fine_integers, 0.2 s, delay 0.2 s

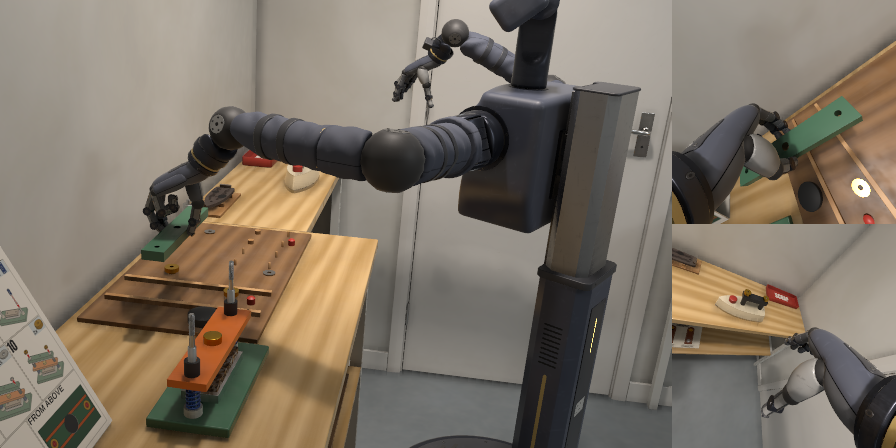R 539 -323 279, 0 0 -100, 100 1 0, 96, tips 15 -12 123, 21 106 124, 4 106 125, -13 107 122, -28 104 102. L 402 623 162, 0 0 -100, -86 -51 0, 34, tips 15 -21 124, 24 -70 126, 6 -70 125, -10 -42 56, -22 -42 51. Base. Camera -587 1397 621, 59 -74 -33, -77 -64 6
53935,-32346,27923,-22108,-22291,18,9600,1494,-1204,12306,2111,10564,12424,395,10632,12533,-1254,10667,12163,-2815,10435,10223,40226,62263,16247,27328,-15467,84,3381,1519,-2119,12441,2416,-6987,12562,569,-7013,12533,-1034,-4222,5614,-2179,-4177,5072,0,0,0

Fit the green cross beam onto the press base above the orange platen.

53886,-32428,27919,-22112,-22290,4,9600,1492,-1200,12307,2112,10562,12425,393,10631,12533,-1256,10666,12164,-2816,10434,10224,31549,66714,18964,27312,-15463,52,1887,1833,-5578,11249,2173,-5024,11971,519,-5343,11913,-1056,-4244,5591,-2139,-4176,5064,-3,-2,2
